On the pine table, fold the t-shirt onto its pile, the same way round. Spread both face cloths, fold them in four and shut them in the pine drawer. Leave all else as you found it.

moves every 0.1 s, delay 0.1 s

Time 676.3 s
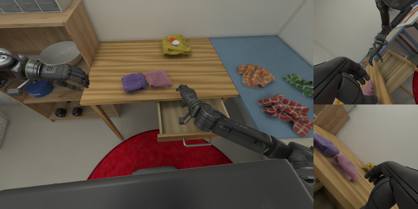C557 R530622338487586550478449583070t512498604i518580605m503580605r490581602l477582589e608600261 L430588328542590512410543497031t513482604i518439605m503439605r489439602l477437591e372557253 E494557

R478491531490498498500
R478491531489499498500
R478492531489500498500
R478494532489501498500
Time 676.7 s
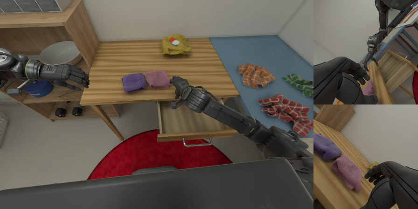C557 R522619350489592537475461589070t512498604i518580605m503580605r490581602l477582589e599602274 L430588328542590512410543497031t513482604i518439605m503439605r489439602l477437591e372557253 E494557

R477494532490502498500e465494541
R477495532490503497500
R477495532489504497500
R477496533489505497500
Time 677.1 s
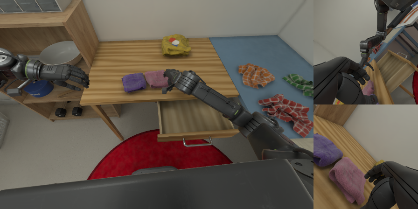C557 R514617360493596526476473593070t512498604i518580605m503580605r490581602l477582589e588601288 L430588327542590512410543497031t513482604i518439605m503439605r489439602l477437591e372557253 E494557

R478496533489505497500
R479497533490505497500e462480533
R481500532490504498500e467474532
R483503531490503498500e471470530
